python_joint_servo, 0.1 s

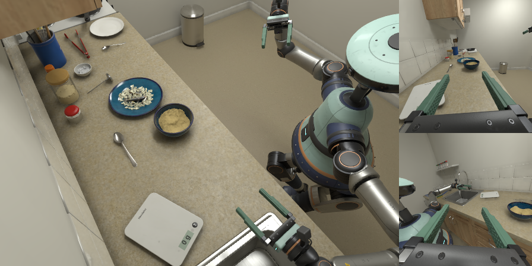R joints 72 47 -11 104 -48 80 1, 345 -147 301, 2 99 -15, 95 -6 -29, 80. L joints 68 119 -63 99 3 59 -80, 373 448 188, 75 -66 -8, -66 -75 2, 80. Torso joints 203. Camera 463 752 908, 11 -58 -81, -98 -19 0
right.servo_j([1.252, 0.826, -0.194, 1.815, -0.833, 1.398, 0.024])
right.gripper.move(0.080)
left.servo_j([1.190, 2.075, -1.108, 1.736, 0.052, 1.022, -1.392])
left.gripper.move(0.080)
torso.move(0.203)

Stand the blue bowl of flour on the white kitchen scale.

left.servo_j([1.161, 1.970, -1.150, 1.682, 0.024, 0.929, -1.441])
left.gripper.move(0.040)
